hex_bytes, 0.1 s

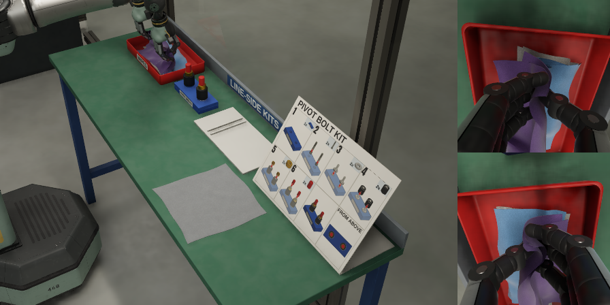R -225 1148 1948, 15 98 10, -85 18 -49, 0, tips 0 -8 143, 23 0 143, 0 8 148, -23 -4 144. L -315 1147 2104, 15 98 9, 84 -17 51, 0, tips 0 15 143, 23 8 143, 0 -2 147, -23 4 143. Base. Camera 1224, 0 64 77, 100 0 0

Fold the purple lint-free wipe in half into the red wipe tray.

80287A7C8800800800FFF8008008008008008008008008008008008008077817CC800800800FFF800800800800800800800800800800800800800800800
